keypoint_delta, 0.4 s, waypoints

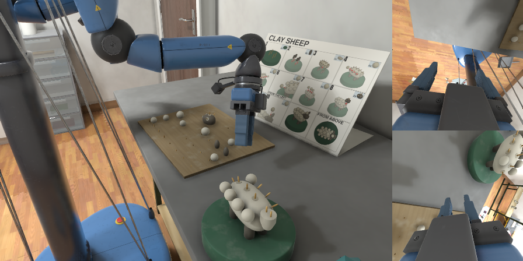R 104 357 613, -10 88 -46, -44 -45 -78, 31. L -326 253 1090, -7 100 -2, 39 0 -92, 94. Base. Camera 454, -2 47 88, 100 4 0

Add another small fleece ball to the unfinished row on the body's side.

R444529595596491569587536562 L500500500
